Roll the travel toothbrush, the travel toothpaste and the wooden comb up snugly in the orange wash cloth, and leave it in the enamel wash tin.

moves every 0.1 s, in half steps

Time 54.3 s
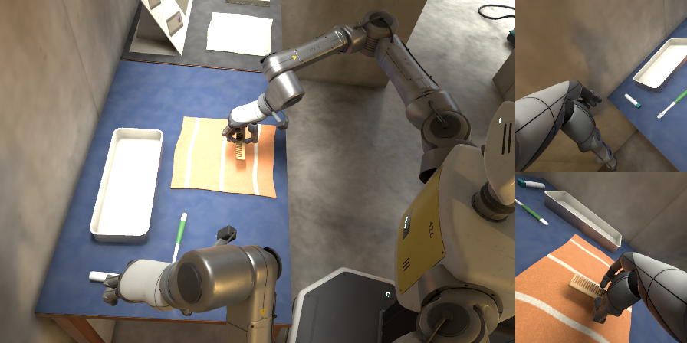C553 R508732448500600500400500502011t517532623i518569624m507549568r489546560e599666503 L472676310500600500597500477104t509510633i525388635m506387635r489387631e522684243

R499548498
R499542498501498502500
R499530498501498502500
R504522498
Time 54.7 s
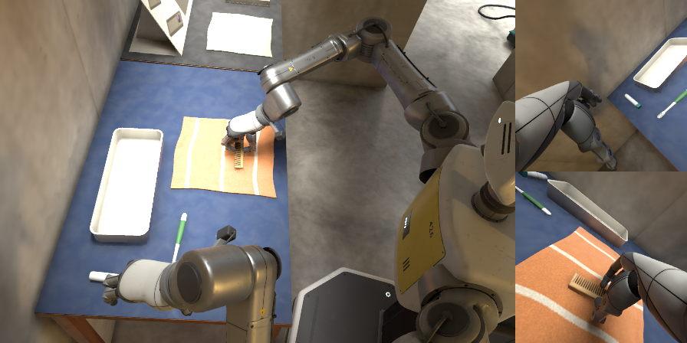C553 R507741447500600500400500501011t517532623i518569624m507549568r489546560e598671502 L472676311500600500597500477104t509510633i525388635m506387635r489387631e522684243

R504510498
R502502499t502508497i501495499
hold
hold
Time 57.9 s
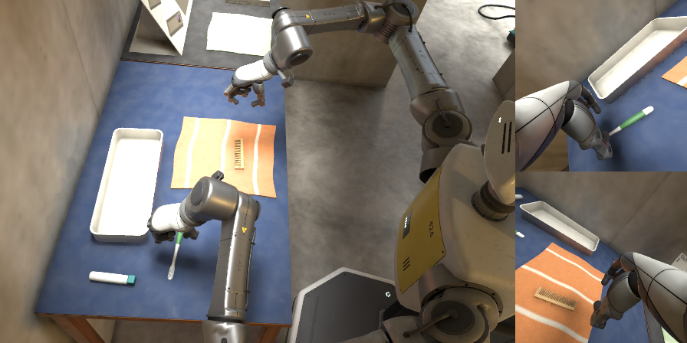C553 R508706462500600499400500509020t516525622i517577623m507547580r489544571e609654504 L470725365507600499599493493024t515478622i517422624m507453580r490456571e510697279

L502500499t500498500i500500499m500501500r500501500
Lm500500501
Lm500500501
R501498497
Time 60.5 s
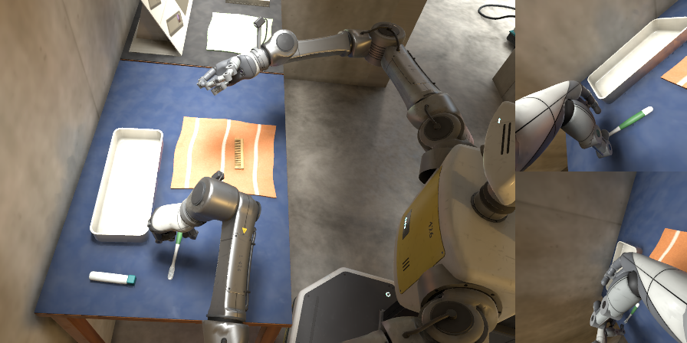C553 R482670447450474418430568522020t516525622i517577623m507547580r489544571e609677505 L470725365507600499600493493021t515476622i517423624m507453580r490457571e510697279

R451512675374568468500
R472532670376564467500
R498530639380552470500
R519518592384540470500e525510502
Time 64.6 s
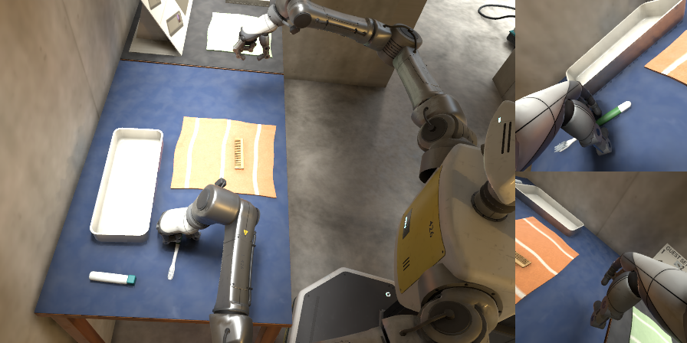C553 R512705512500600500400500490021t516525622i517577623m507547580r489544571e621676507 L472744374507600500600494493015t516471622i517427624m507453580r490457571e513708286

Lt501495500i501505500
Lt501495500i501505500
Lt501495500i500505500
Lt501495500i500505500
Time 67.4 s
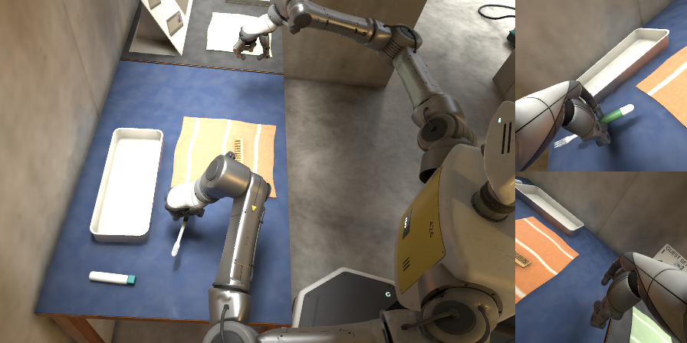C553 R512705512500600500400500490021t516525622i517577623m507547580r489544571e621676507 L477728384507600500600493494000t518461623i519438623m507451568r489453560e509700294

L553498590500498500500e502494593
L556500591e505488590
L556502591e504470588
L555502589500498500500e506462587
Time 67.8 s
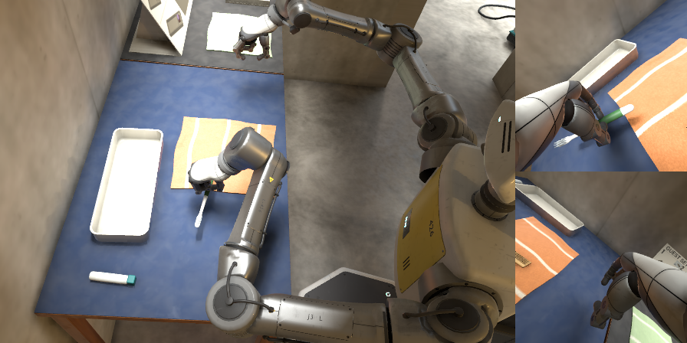C553 R512705512500600500400500490021t516525622i517577623m507547580r489544571e621676507 L489728404507600500600493495000t518461623i519438623m507451568r489453560e510696313

L555502589e510460587
L556500591e513446588
L556500591503498501500t502489495e517430587
L555500589e524426590
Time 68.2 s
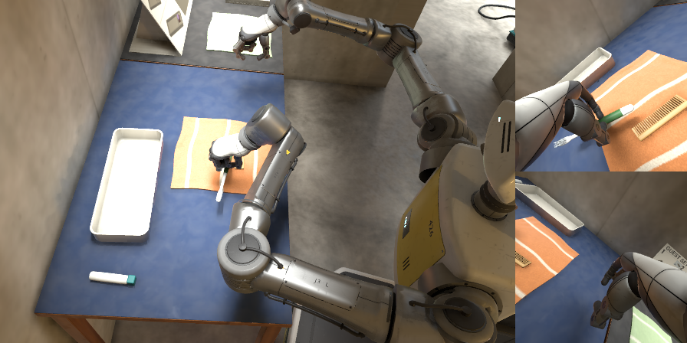C553 R512705512500600500400500490021t516525622i517577623m507547580r489544571e621676507 L500729425507600500600493497000t518461623i519438623m507451568r489453560e512684332

L555500589502498499500e538448595
L555500589502498499500e549474596
L552500584e553480590
L547500577503498501500e555464585
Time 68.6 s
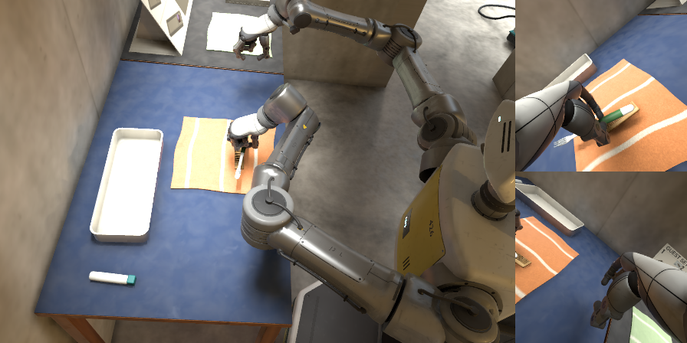C553 R512705512500600500400500490021t516525622i517577623m507547580r489544571e621676507 L511730444507600500600493498000t518461622i519438623m507451568r489453560e521675352

L539498564e551456571
L532498547e543464553
L518496527e528478534
hold
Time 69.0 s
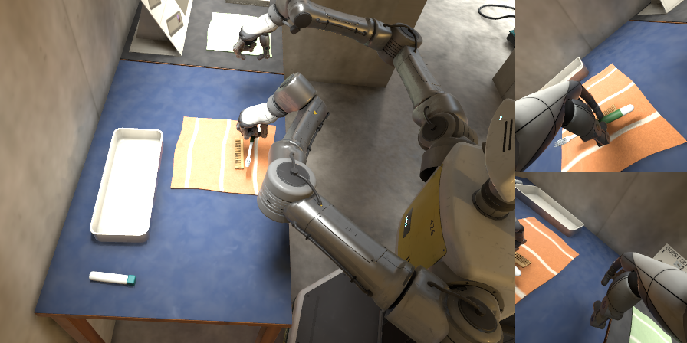C553 R512705512500600500400500490021t516525622i517577623m507547580r489544571e621676507 L516730454507600500600493499000t518461622i519438623m507451568r489453560e530667363

hold
L500498496
L503500497
L503516497500492500500e511504515
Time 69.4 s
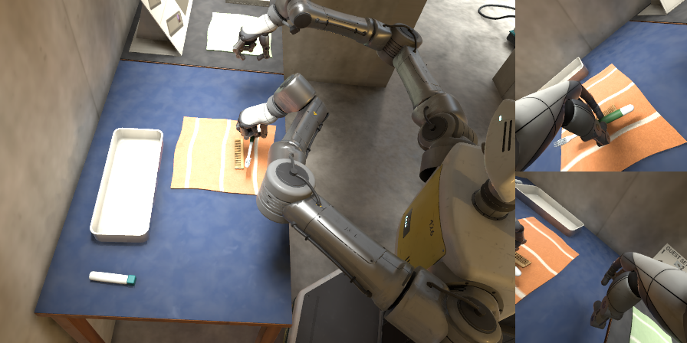C553 R512705512500600500400500490021t516525622i517577623m507547580r489544571e621676507 L516731453507600501600493499000t518461622i519438623m507451568r489453560e530667363

L501536497500486500500e519504524
L501544497500484500500e523504527
L501542497500488500500e522502521
L501532497500492500500e519506518
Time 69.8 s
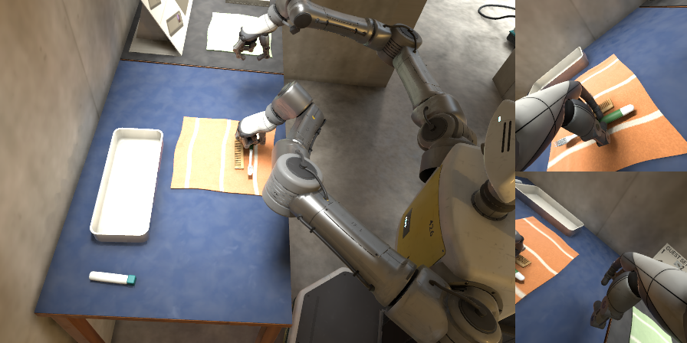C553 R512705512500600500400500490021t516525622i517577623m507547580r489544571e621676507 L516740453507600501599493510000t518461622i519438623m507451568r489453560e533667367

L503522497
L503512497i501507497
L501504497
hold
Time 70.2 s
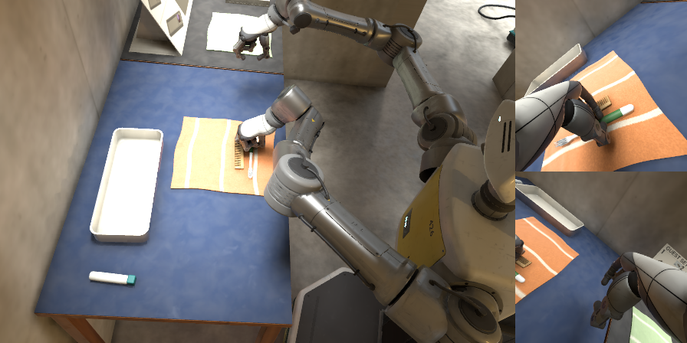C553 R512705512500600500400500490021t516525622i517577623m507547580r489544571e621676507 L516743454507600501599493511000t518461622i519438623m507451568r489453560e534669368

hold
L505498496t502490496i501506498
L507498497t501496498i501503499
L507498497t500501500i500499500
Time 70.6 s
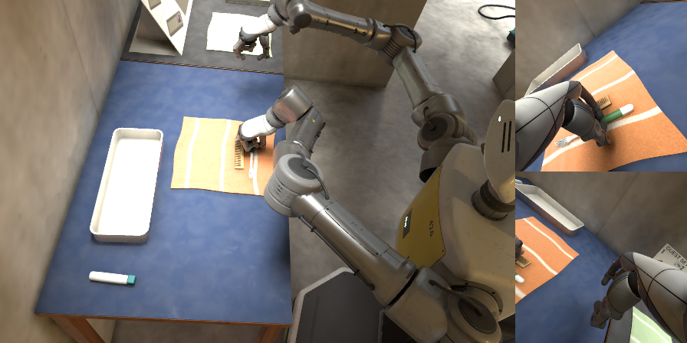C553 R512705512500600500400500490021t516525622i517577623m507547580r489544571e621676507 L517743453507600501599493510001t518461622i519438624m507451568r489453560e534669368

L507496497
L505494498t500501500
L503488497t500501500i500499500
L501468497t500502500i500498500
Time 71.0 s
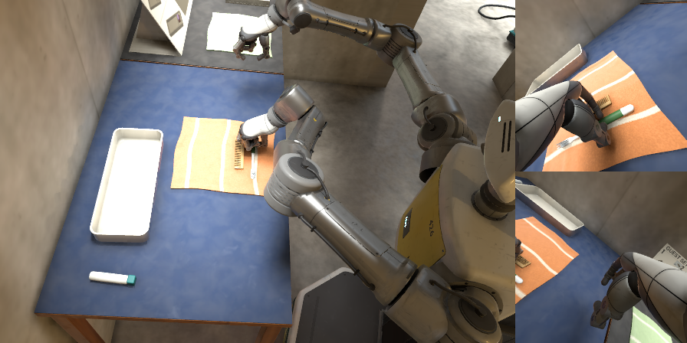C553 R512705512500600500400500490021t516525622i517577623m507547580r489544571e621676507 L518741453507600501599493510002t517463623i519436624m507451568r489453560e534668367

L501446497t499505500i499495500m500501504r500501503
L503434497m500501506r500501506
L500430496m500500506e505448502
L492428486500506500500m500500507r500501506e499428492
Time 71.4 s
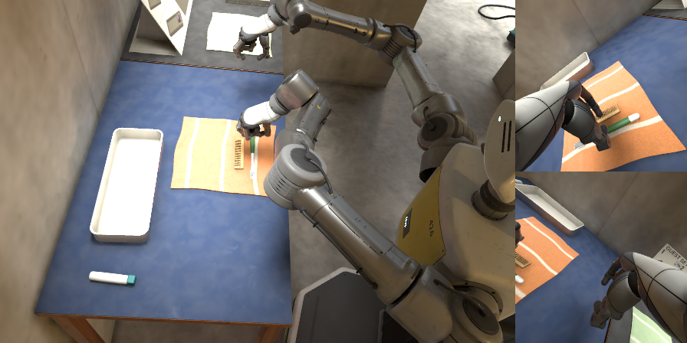C553 R512705512500600500400500490021t516525622i517577623m507547580r489544571e621676507 L517727453507600501599493510009t517467623i518432624m507452574r489454566e533659366

L482432473499512503500m500500506r500501505e483436472
L459454448499522503500m500500502r500502504e453466442
L442480427499530503500m500500502r500501503e432488416
L430494417497536503500m500500502e429496400
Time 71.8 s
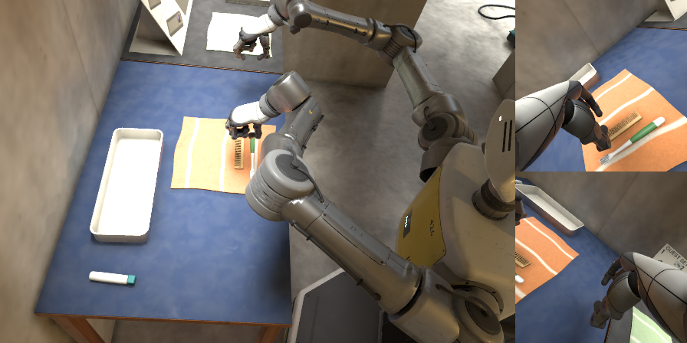C553 R512705512500600500400500490021t516525622i517577623m507547580r489544571e621676507 L507720441504600500600496492009t517467623i518431624m507452578r489456571e524649353

L433498418497536503500e439498402
L436498419497536503500e447498399
L433496418497536503500e454498396
L432498416499536503500e461500397
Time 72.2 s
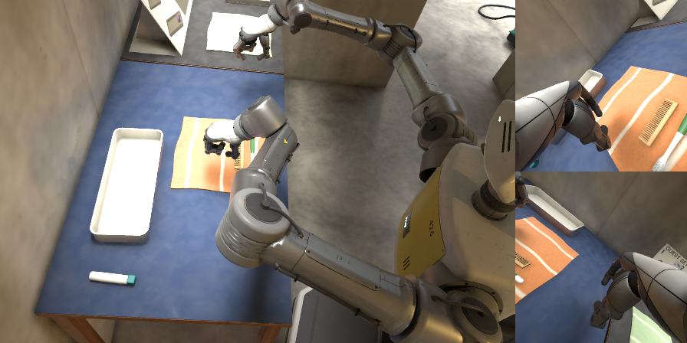C553 R512705512500600500400500490021t516525622i517577623m507547580r489544571e621676507 L493719424500600497594499465009t517467623i518431624m507453580r489456571e512648331

L432498416499536503500e468500394
L433498418499536503500e476504401
L433498418497536503500e482506401
L433496418500536504500e488504405
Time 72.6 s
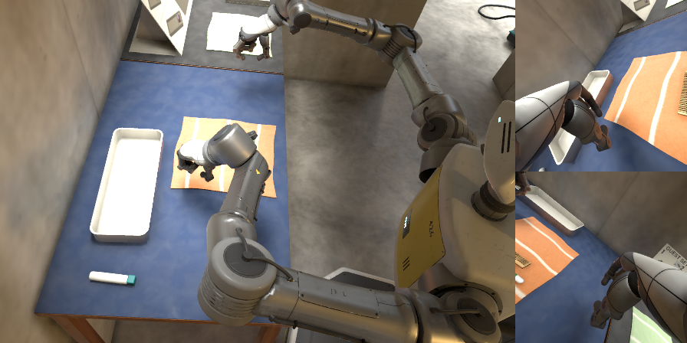C553 R512705512500600500400500490021t516525622i517577623m507547580r489544571e621676507 L478719406496600495580500440009t517467623i518431624m507453580r489456571e507648308

L432496416500536504500e494502408
L432498416499536503500e500500417
L432498416499536503500e504496426
L433496418498536505500
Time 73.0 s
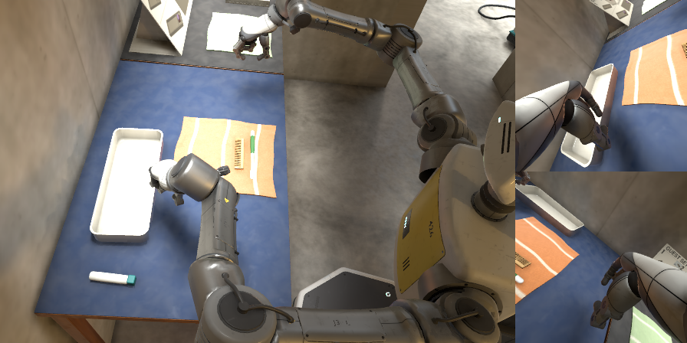C553 R512705512500600500400500490021t516525622i517577623m507547580r489544571e621676507 L463719388492600496561501421009t517467623i518431624m507453580r489456571e507647289

L433496418498536505500
L433496418500536504500
L432496416500536504500
L432498416498536505500
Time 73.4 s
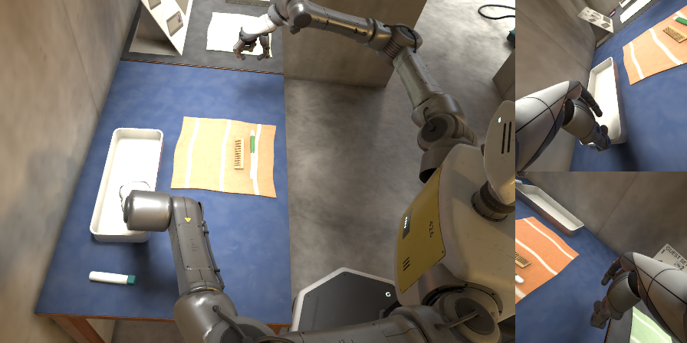C553 R512705512500600500400500490021t516525622i517577623m507547580r489544571e621676507 L448719371488599498537503407009t517467623i518431624m507453580r489456571e509646277

L432498416495538504500
L433498418495538504500
L436496419497536503500
L444498428497532503500
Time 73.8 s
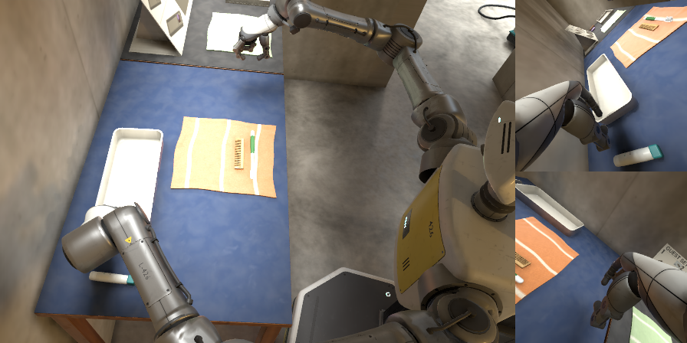C553 R512705512500600500400500490021t516525622i517577623m507547580r489544571e621676507 L433719353485599500511501401009t517467623i518431624m507453580r489456571e508655273

L454498440497528503500
L461498447497524503500e489524535
L466498454499520503500
L482498473499512503500
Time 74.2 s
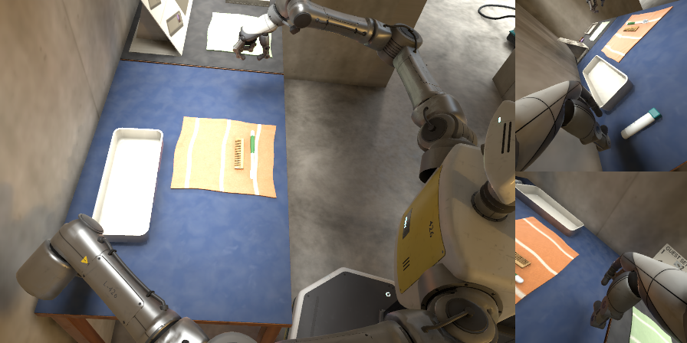C553 R512705512500600500400500490021t516525622i517577623m507547580r489544571e621676507 L425718343483598502494501400009t517467623i518431624m507453580r489456571e507661277

L495500489
hold
hold
hold
hold
